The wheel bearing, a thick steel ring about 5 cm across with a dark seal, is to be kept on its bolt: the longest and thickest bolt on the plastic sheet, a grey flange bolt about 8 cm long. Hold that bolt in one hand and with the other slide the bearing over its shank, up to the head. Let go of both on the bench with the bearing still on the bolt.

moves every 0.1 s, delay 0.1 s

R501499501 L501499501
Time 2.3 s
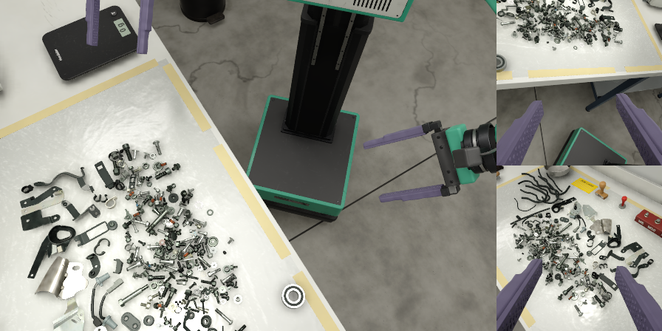C567 R443639360484563424404510528080e449655453 L549661315427567509470456585080e636649361

R500502499 L499502498499499500500
R499506495501501500500 L495507494498497499500
R499514488502503500500 L490515487497493497500
R499521481502504500500 L485524479495489495500
R501529477503505500500 L480532472493486494500
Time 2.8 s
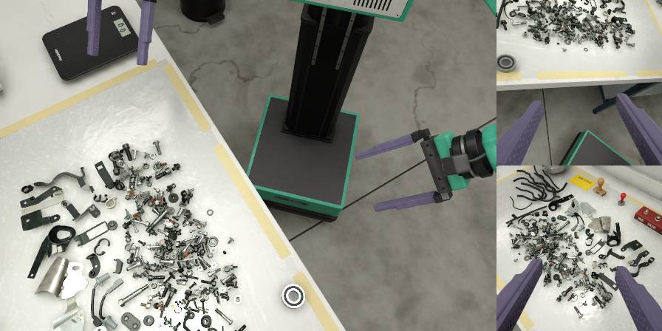C567 R443645355482565426405509531080e448653453 L545668309429571499461462584080e634650359

R504535474504507499460 L477537467491483493484
R508539474505508499460 L475540465490481492500
R513541476505508499460 L475541464490480492500
R515542478505508500465 L476540464490481492500
R515542478505508500500 L477540464490481492500
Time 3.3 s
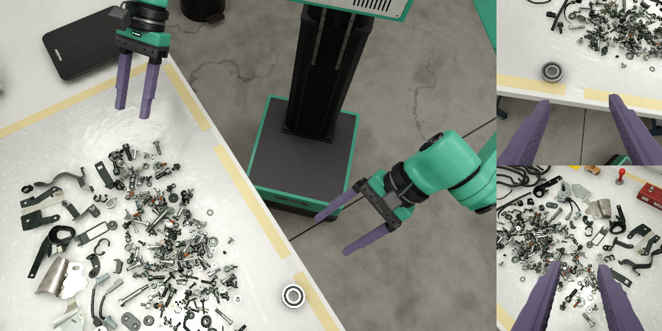C567 R447666341473572436411506545040e441640446 L531690290446577466431482570064e621654353

R512542478505508499500e490428457 L478537467490482492500
R510542477505508499500 L481531471491484493500
R512543475505507499500 L486524478493487495500
R512541474504507499500 L492516485495491497500
R513538476504507499500 L497509493497495498500
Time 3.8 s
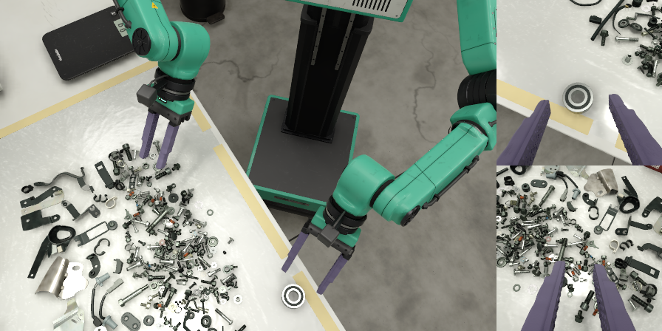C567 R452690328465578448419502558030e443610415 L522705276466576445414499552064e603656349

R511533479504506499500
R509525484502504499500
R506516490501503499500
R504508495
L500499501
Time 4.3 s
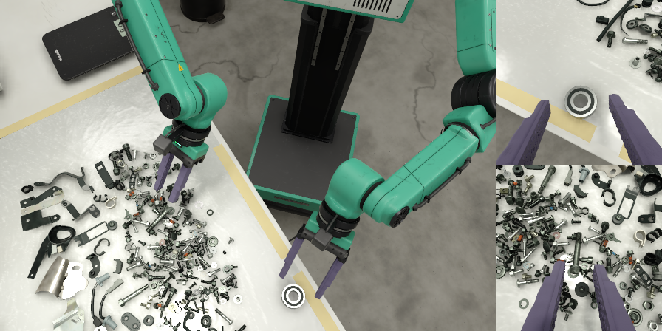C567 R455702320462580455423500564030e450611398 L522706276467575443414500550064e602656349

R501500500500500500500 L500499501
hold
hold
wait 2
R501498502 L501498502
hold
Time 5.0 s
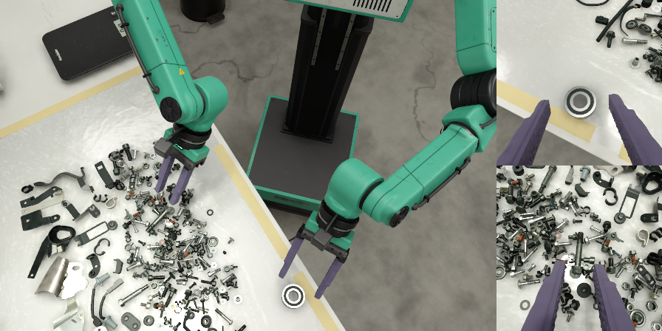C567 R455702319462581455423500564030e450611398 L521706275467575443414500550064e602656349

R501498502
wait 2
L501499501
hold
R501498501e501502500 L501498501e499505499
Re501505502 Le500508499
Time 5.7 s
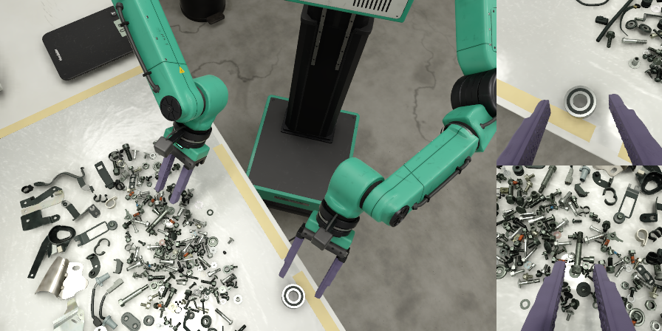C567 R455702320462581455424500564030e450611398 L521706276467575443414500550064e602657349

Re499508504 Le500509498
Re499510505 Le500509497
Re499511506 Le500511497
Re499513506 Le500513497
Re499514507 Le500513497
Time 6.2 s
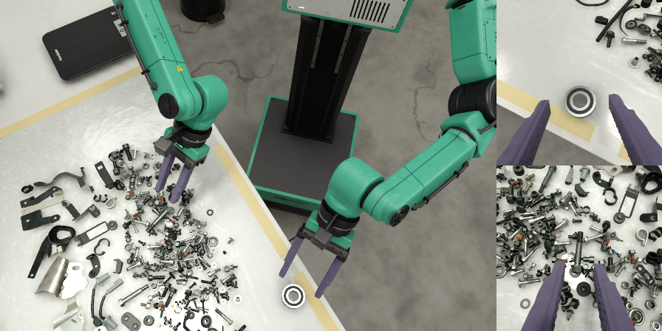C567 R455702320462581455423500564030e449616402 L521706276467575443414500550064e603663348

Re499515507 Le499513497
Re499515506 Le499513497
R500499501e499515505 Le499512497
Re500514504 Le498511497
Re500512503 Le498510498
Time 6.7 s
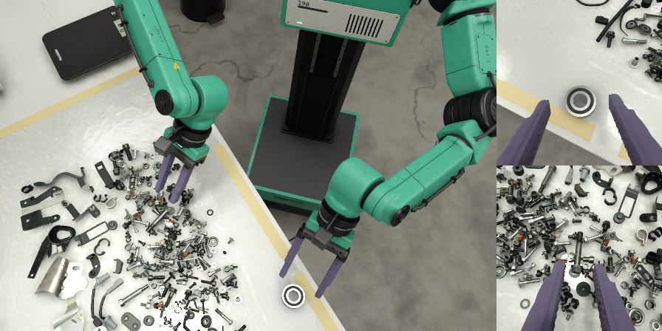C567 R455702320462581455423500564030e448624406 L522706276467575443414500550064e603670346

Re500510502 Le498508498
R501500501e501508501 L501500501e498506498
Re501506500 Le499505499
L501500501
hold
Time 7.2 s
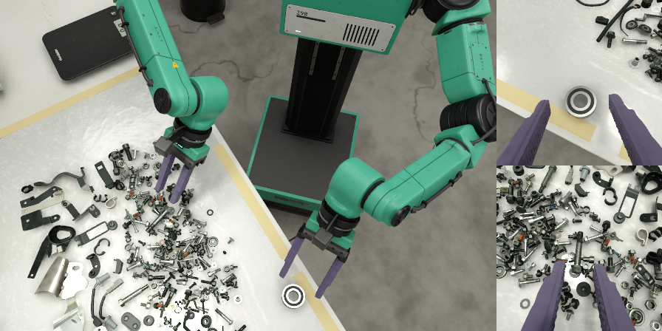C567 R456702320462581455423500564030e448628407 L522706276467575443414500550064e603673346

hold
hold
R498503498500500500485 L500503500500500500496
R495506494 L499506498
R491512489500501500500 L498512496
R489516485 L497516494
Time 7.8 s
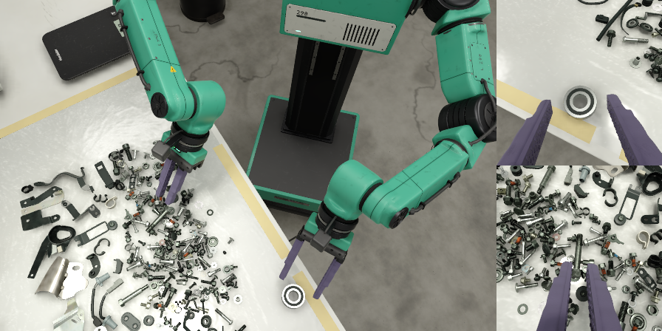C567 R453705317462581455424500565015e449629405 L521709275467576443414500550060e602673346

R488520485500501500500 L496518494
R488520486500501500500 L496518494
R491518490 L498515496
R496515495 L499510498
R498511498 L500506499
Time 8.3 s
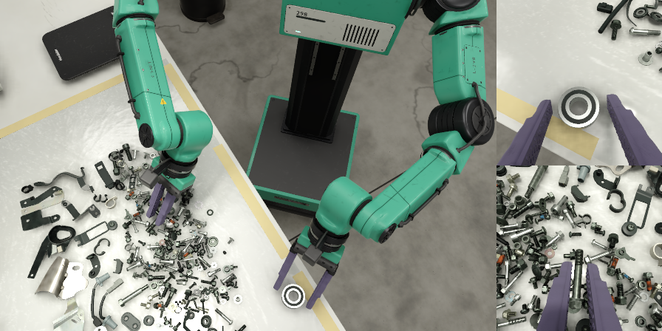C567 R448715310461581456425500566015e451633398 L519718271467576443414500550060e599676347

R499508499 L501503500
R500505500
R501503501
hold
hold
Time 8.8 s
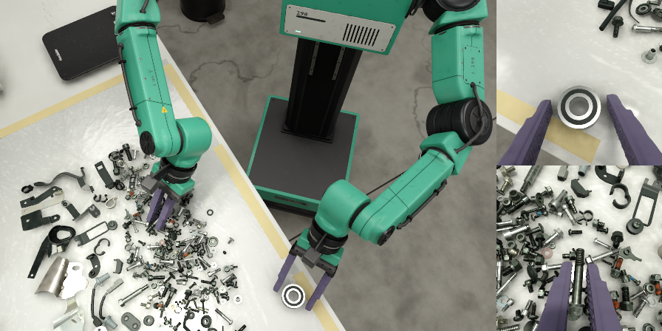C567 R447718310461581456425500566015e451635396 L519719271467576443414500550060e598676347

R501499501500501500485 L501499501500500500460
L500499501500500500460
L500499501500500501460
L501499501500500501460
L501499501500500500490
L501499501500500500490
